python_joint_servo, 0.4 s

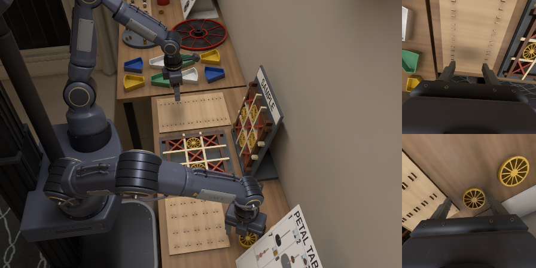R joints 21 45 12 78 -33 57 -54, 547 -335 23, 0 1 -100, 86 -50 0, 88. L joints 4 16 0 112 -25 53 13, 401 274 112, 0 0 -100, 4 -100 0, 64. Torso joints 434. Base. Camera 372 -904 1073, 7 69 -72, 99 -13 -3
right.servo_j([0.363, 0.786, 0.206, 1.369, -0.581, 0.996, -0.946])
right.gripper.move(0.088)
left.servo_j([0.077, 0.282, -0.006, 1.951, -0.443, 0.927, 0.234])
left.gripper.move(0.064)
torso.move(0.434)
base.move(0.000, 0.000, 0.000)

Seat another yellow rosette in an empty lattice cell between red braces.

right.servo_j([0.359, 0.788, 0.203, 1.365, -0.584, 1.001, -0.942])
right.gripper.move(0.048)
